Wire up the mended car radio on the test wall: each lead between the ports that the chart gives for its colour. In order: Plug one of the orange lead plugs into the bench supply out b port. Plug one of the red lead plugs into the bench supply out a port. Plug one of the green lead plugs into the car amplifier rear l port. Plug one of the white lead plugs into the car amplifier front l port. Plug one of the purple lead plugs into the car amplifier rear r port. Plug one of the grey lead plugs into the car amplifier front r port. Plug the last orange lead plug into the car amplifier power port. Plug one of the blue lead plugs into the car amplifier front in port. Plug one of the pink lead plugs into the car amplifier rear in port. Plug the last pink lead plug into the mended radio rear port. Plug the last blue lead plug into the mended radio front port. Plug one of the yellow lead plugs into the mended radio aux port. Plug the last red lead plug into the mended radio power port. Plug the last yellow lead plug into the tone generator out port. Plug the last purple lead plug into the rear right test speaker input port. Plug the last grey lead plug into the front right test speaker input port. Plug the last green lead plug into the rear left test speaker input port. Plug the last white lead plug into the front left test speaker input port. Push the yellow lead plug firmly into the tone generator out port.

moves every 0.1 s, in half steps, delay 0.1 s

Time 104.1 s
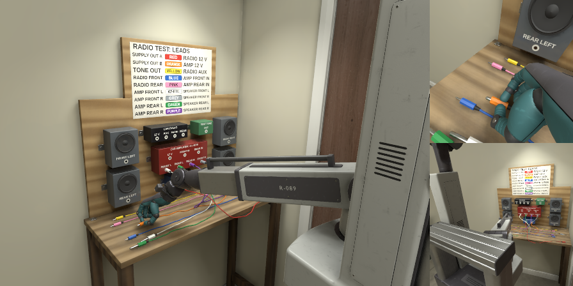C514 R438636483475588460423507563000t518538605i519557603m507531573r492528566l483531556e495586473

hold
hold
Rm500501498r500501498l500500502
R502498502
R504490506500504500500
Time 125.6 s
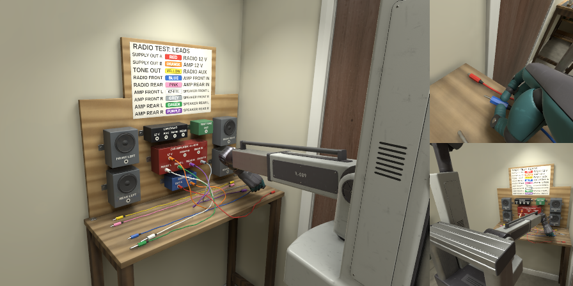C514 R553635568520588543584507446000t518538604i519557603m507532569r492528564l483531555e529587536

R490484495498494500500
R480472491498490500500
R467458486500482498500
R453448479500474498500
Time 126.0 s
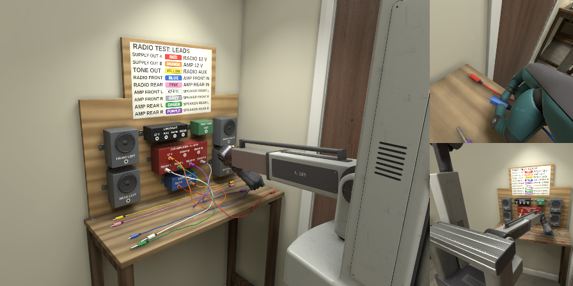C514 R549630566518588544587507451000t518538604i519557603m507532569r492529563l483531555e525582532

R443444475498468498500
R439446475498466498500
R439448475498464498500
R439454477498462498500t502517488i503485490l501500502
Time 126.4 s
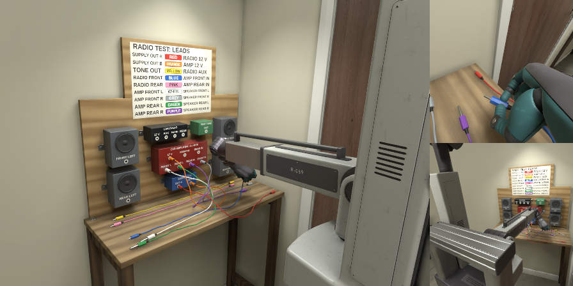C514 R538619562510588546595505471000t518538604i519557603m507532569r492529563l483531555e519574522

R443460479500462498500t502515489i503487491l501500501
R443462479500462498500t502515490i503487492
R445464479498464498500t501514491i502488493
R443466481498464498500
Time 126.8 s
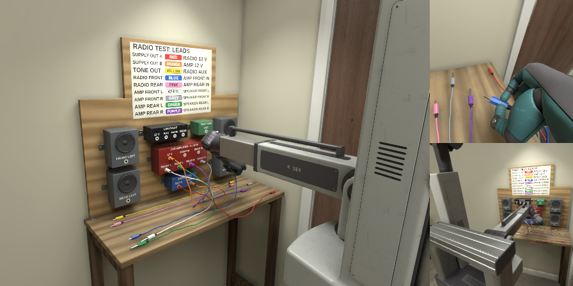C514 R524609556498589546600503499000t518538604i519557603m507532569r492529563l483531556e513566510

R443466483498462498500t502514490
R441468483498462500500
R441468485498462500500t503517487i502486490
R437468485500462498500t503516489i502487491
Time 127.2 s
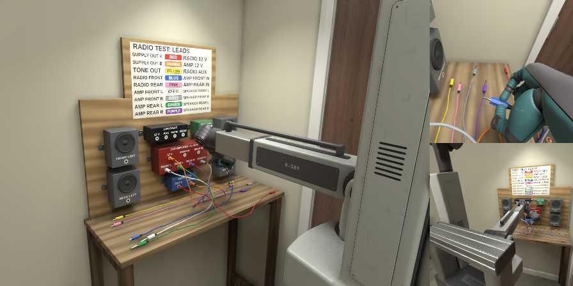C514 R509601551485590542595501531000t517538604i520557603m507532569r492529563l483531556e507558499

R433470486500462498500t503518486i502485489
R426474490498464500500t504521484i504482487
R420478496498464500500t504523481i505480484
R420486502498466498500t504526478i505479482
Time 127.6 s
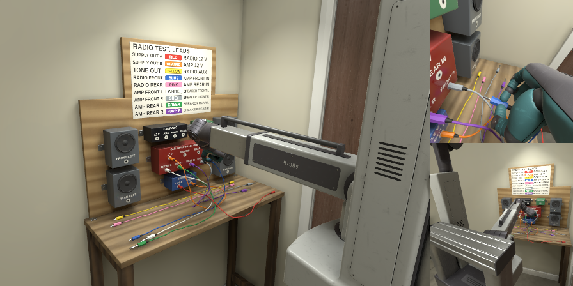C514 R495595548477590536584500554000t518538604i520556603m507532569r492529563l483531556e503554494

R427496508498472500500t505528475i506477479
R441502513500478500500
R463506514500486500500
R481506511500494502500t505526476i506478480
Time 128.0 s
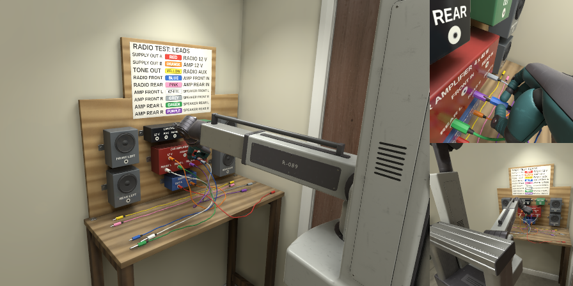C514 R478594549471591530570499571000t518538604i519556603m507532569r492529563l483531556e494552495

R494502506500498502500t504523480i505481484m500500499l500500499
Rt503519484i503484488m500499498r500499497
Rt503515488i503488492
Rt502514490i502489493m500500501r500500499
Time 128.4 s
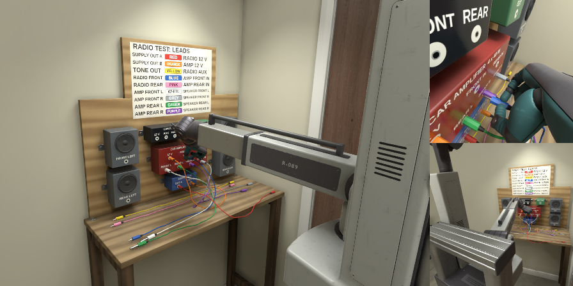C514 R475594550470591529568499573000t518538604i519556603m507532568r492528563l483531555e493553496

Rl501500501
hold
R504500502
hold
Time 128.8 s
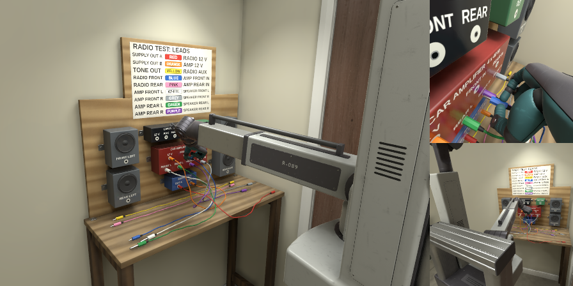C514 R475594550470591529568500573000t518538604i520557603m507532569r493528562l483531555e493553496

hold
Rt502514489m500501500r499501500l500500502
hold
R500500504
